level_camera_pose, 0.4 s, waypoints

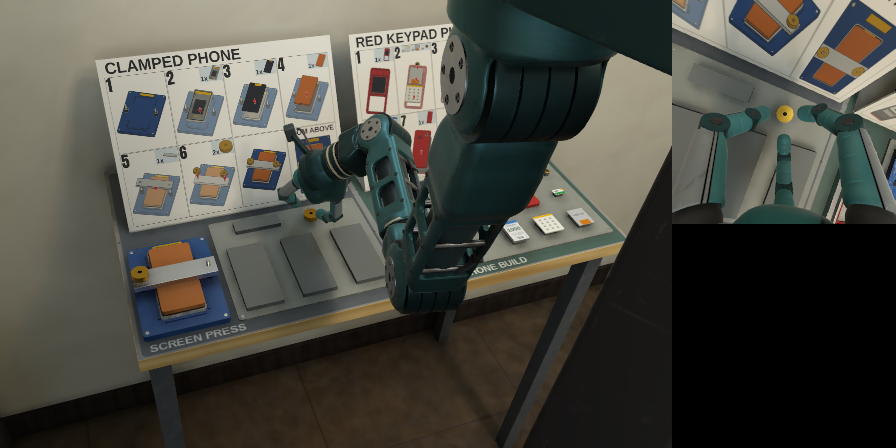R 6 767 908, -15 88 46, 97 4 25, 38, tips 0 -28 152, 24 14 152, -24 14 153. Base. Camera 818, 4 67 74, 100 -7 0
R501692477485588546597504525038t500500500i500500500m500500500 B500500500

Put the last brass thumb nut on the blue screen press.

R502695480498600508593499538038
